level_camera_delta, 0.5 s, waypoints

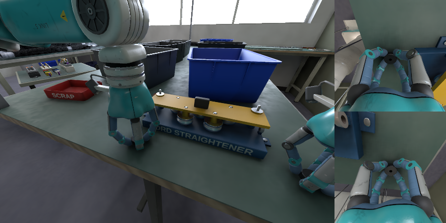R 232 195 111, -1 100 0, 54 1 -84, 22, tips 0 -17 123, 18 0 123, 0 18 123, -17 0 123. L -65 195 197, 1 100 -1, -36 2 93, 21, tips 0 18 123, 17 0 123, 0 -17 123, -18 0 123. Base. Head 22 32. Camera 208, 0 54 84, 100 0 0

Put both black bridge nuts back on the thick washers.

R493439521500496500484t500526484i465500474m500464472r535500473 L510440522500486500484t500475482i465500473m500536472r535500473 B500500500
